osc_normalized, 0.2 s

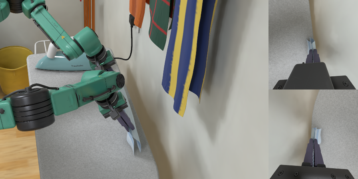R 590 -97 987, 49 -1 -87, -87 3 -49, 2. L 600 130 988, 48 -1 -88, 88 -3 48, 2. Camera 293 -1071 1954, 23 75 -62, 97 -25 6

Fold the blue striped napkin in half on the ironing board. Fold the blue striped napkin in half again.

[-0.194, 0.005, -0.110, -0.007, -0.116, 0.003, 0.96, -0.190, 0.007, -0.114, -0.001, -0.096, -0.001, 1.00]
